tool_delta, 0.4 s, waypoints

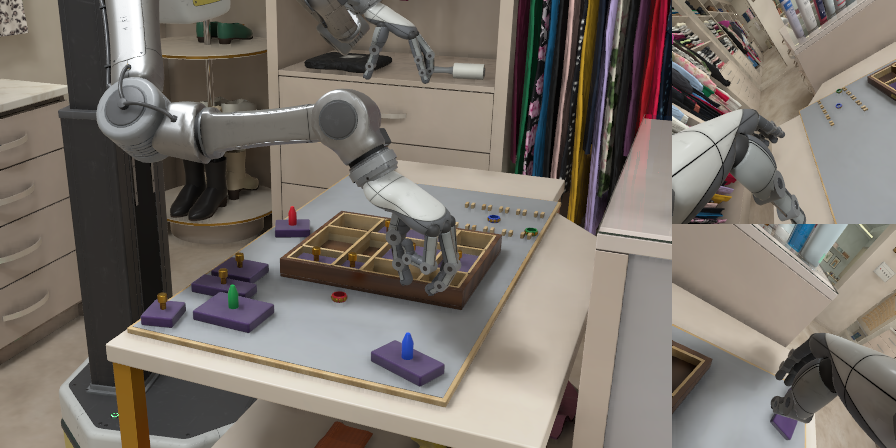R 112 457 1006, 0 100 0, 84 0 -54, 24, tips 15 30 134, 25 71 136, 6 71 135, -11 43 71. L 124 321 1721, 0 100 0, -98 0 20, 104, tips 9 10 133, 25 -112 135, 6 -113 135, -11 -113 131. Base. Camera 563, 0 35 94, 100 0 0

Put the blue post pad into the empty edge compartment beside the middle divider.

R426517516500499510500t500500500i500500500m500500500r500500500 L500500500 B500500500
